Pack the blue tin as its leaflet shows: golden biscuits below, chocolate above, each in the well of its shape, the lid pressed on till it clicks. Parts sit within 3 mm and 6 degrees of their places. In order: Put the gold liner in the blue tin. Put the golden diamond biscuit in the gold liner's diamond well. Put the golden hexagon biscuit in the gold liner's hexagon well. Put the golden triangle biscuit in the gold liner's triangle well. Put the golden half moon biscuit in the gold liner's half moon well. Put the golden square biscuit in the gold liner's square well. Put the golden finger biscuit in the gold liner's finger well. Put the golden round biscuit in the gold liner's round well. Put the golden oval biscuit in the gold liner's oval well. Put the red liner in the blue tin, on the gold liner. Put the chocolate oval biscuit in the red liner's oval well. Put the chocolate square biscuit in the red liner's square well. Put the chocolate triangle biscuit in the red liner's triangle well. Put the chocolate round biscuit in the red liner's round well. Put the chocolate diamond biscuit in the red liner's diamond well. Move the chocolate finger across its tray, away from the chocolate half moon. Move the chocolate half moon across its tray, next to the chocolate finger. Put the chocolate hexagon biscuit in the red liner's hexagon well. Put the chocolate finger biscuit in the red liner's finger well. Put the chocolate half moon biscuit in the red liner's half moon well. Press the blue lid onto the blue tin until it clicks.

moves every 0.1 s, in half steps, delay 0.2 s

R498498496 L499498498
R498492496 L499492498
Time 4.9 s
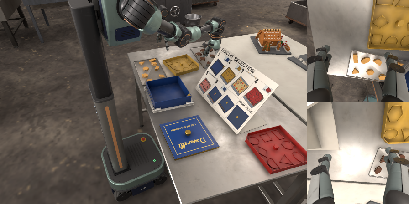C541 R589678553500600500459500591126t500425646i512574647m488574647e528613501 L511678616500600500541500409126t500575645i512426647m488426647e439643589

R498478496e503478501 L499478498e504482500
R497462497e503460501 L498460496e504464498
R497450497e503452501 L498450496e504456500
R496448495e503456501 L497450497e504458500
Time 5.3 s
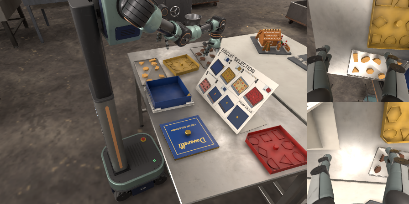C541 R589675553500600500459500591126t500425646i512574647m488574647e528611501 L511675616500600500541500409126t500575645i512426647m488426647e440641589

R498452496e504454500 L499454498e504458500
R499466498e506452500 L499464498e503460497
R498484496e506466500 Le502474495
R498494496
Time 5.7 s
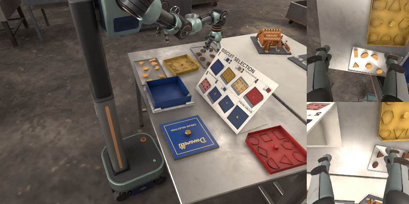C541 R588665553500600500459500591126t500425646i512574647m488574647e527602501 L511665616500600500541500409126t500575645i512426647m488426647e440632589

L498498496
hold
hold
hold
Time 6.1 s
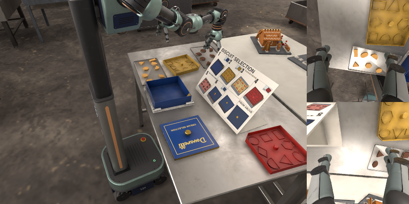C541 R589664553500600500459500591126t500425646i512574647m488574647e528598501 L511664616500600500541500409126t500575645i512426647m488426647e439628589

B492500503
B479500509
B464500514
B452500518
B445500521
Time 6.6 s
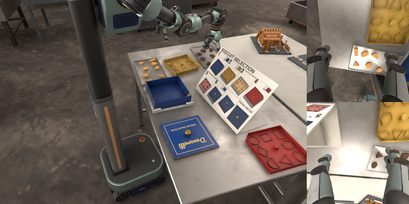C541 R586665553499600500458500591126t500425646i512574647m488574647e524599500 L507664615499600500542500409126t500575645i512426647m488426647e434629587

B444500522
B451500520
B460500516
B476500510
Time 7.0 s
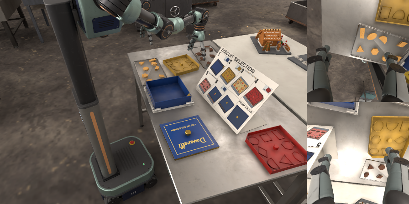C541 R559663552500600500453500588126t500425646i512574647m488574647e503599496 L477663608500600500547500412126t500575645i512426647m488426647e408629577

B492499503
B501496493
B504492480
B505486467
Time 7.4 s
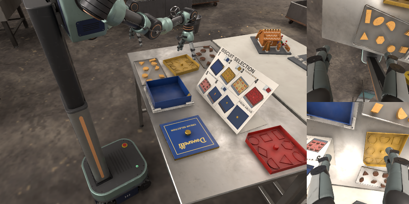C541 R547663550501600500450500587126t500425646i512574647m488574647e493598493 L463663604500600500550500413126t500575645i512426647m488426647e396629571

B505481454
B505476444
B506472436
B507469429
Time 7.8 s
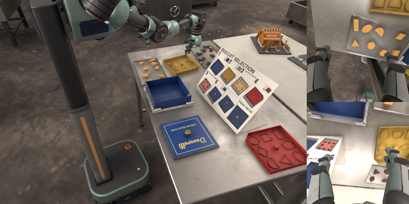C541 R558664535500600499458501591126t500425646i512574647m488574647e498598481 L480664597500600499542500409126t500575645i512426647m488426647e409629567

B507469427
B508469426
B508470427
B507471430
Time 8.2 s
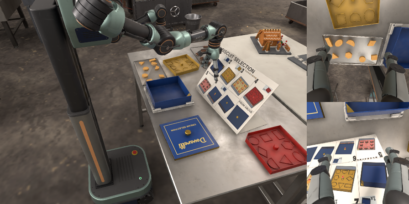C541 R575664491500600500478500598126t500425646i512574647m488574647e505598453 L510664568500600500522500402126t500575645i512426647m488426647e435629556

B506474438
B506477446
B505482458
B503487470
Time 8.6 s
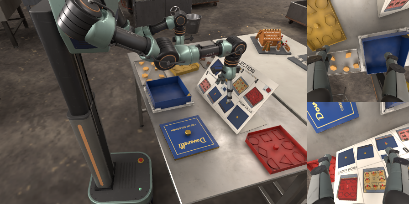C541 R582664447500600500499500600126t500425646i512574647m488574647e505599424 L535664536500600500501500400126t500575645i512426647m488426647e458629539

B502493483
hold
hold
hold
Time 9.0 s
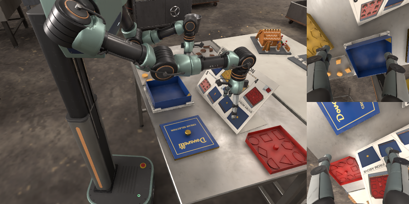C541 R582664425500600500508500600126t500425646i512574647m488574647e503599410 L544664518500600501492501400126t500575645i512426647m488426647e468629530

hold
hold
hold
R493498477t500507500i500493500m500493500 L498498522500502500500
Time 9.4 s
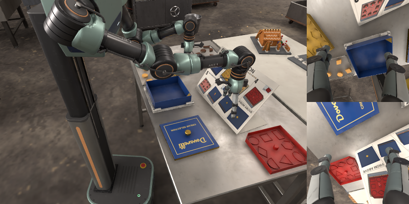C541 R582664427500600500508500600126t500425646i512574647m488574647e503598411 L544664520500600500492500400126t500575645i512426647m488426647e468628530

R488498460t500512500i500488500m500488500 L498502553500504500500t500496500i500504500m500504500
R483498444t500511500i500489500m500489500 L497512581500506500500t500488500i500512500m500512500
R481498439t500509499i500490499m500490499 L497520592500506500500t500488500i500512500m500512500
R475498430t500507500i500489500m500489500 L499526596499506498500t500490500i500511500m500511500
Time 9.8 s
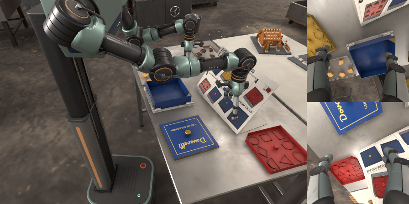C541 R581664422500600500508500600118t500432646i512567647m488567647e502601409 L544664524500600500490500401126t500574646i512427647m488427647e468626536

R469498420t500506500i500489500m500489500 L499534598499508498500t500493500i500511500m500511500
R460500415t500506500i500488500m500488500 L499542596502508499500t500494500i500511500m500511500
R455500417t500507500i500489500m500489500 L500544589502506499500t500495500i500511500m500511500
R448500416t500507500i500489500m500489500 L498550590502506499500t500494500i500511500m500511500
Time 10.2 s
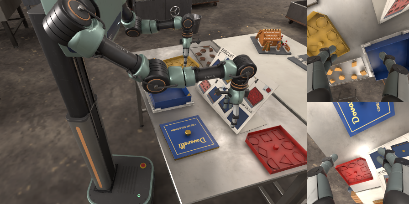C541 R576664407500600500508500600094t500442646i512553647m488553647e496610402 L544671546500600500485500401101t500560646i512442647m488442647e465617553

R442498418t500508500i500488500m500488500 L499552587499506498500t500493500i500511500m500511500
R434498419t500508500i500489500m500489500 L498552590501506497500t500492500i500511500m500511500
R429498423t500509500i500495500m500495500 L499548587502506499500t500491500i500512500m500512500
R425500429t500509500i500496500m500496500 L499542581502506499500t500491500i500512500m500512500
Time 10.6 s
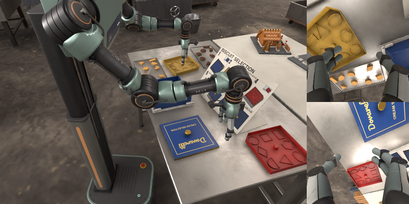C541 R566664389500600500508500600073t500450646i512540647m488540647e487619393 L544682566499600500480499402081t500553646i512455647m488455647e466613559

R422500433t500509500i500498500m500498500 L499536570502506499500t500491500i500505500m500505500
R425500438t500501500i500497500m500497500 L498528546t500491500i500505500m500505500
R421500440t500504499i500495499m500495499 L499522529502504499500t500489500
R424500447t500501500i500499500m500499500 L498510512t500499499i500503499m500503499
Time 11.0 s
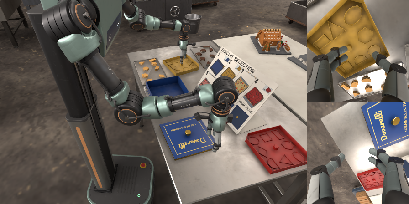C541 R550664374500600500508500600056t500461646i512534647m488534647e473627381 L545692583499600500476499403058t500543646i512468647m488468647e472611559

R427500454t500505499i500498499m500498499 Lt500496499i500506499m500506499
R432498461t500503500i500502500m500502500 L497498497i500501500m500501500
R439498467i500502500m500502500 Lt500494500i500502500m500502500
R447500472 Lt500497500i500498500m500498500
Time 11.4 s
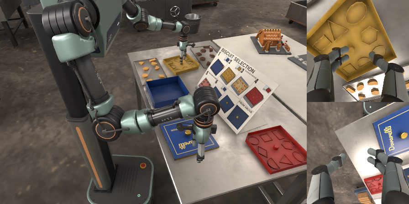C541 R534664363500600500508500600050t500464645i512531646m488531646e458629366 L545695588500600500474500403048t500536645i512471646m488471646e476610558

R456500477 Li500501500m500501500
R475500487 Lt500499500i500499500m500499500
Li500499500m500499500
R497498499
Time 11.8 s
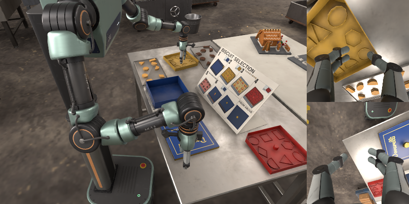C541 R522664357500600500508500600049t500466645i512532646m488532646e445626353 L544695587500600500474500403042t500532645i512472646m488472646e475611558

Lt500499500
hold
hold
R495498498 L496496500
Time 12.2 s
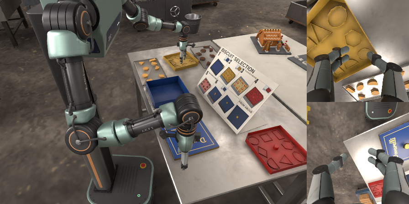C541 R522664356500600500508500600049t500466645i512532646m488532646e444625352 L545695587500600500474500403042t500531645i512471646m488471646e475611558

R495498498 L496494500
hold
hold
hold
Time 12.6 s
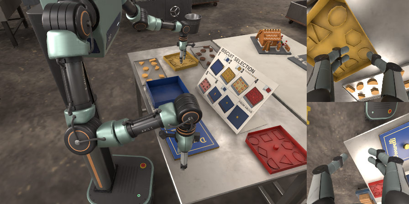C541 R521664356500600500508500600049t500466645i512532646m488532646e444625352 L544695587500600500474500403042t500530645i512471646m488471646e475611558

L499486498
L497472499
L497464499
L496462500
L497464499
